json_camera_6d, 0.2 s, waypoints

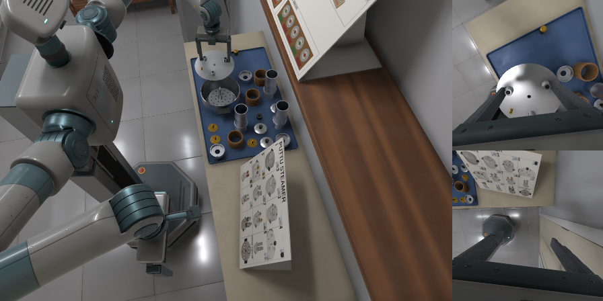R -136 219 721, 3 47 88, 1 88 -47, 128. L -53 -439 1433, 3 45 89, 99 8 -8, 122. Base. Camera 1209, -4 -47 -88
{"right": {"position": [-0.136, 0.219, 0.721], "rotation": [0.999, -0.025, -0.024, 0.011, 0.885, -0.466], "gripper": 0.128}, "left": {"position": [-0.053, -0.439, 1.433], "rotation": [0.104, -0.888, 0.449, 0.994, 0.078, -0.076], "gripper": 0.122}, "base": [0.000, 0.000, 0.000]}

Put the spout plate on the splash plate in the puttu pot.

{"right": {"position": [-0.136, 0.219, 0.721], "rotation": [0.999, -0.025, -0.024, 0.011, 0.886, -0.464], "gripper": 0.128}, "left": {"position": [-0.037, -0.388, 1.387], "rotation": [0.233, -0.866, 0.442, 0.972, 0.193, -0.135], "gripper": 0.109}, "base": [0.000, 0.000, 0.000]}
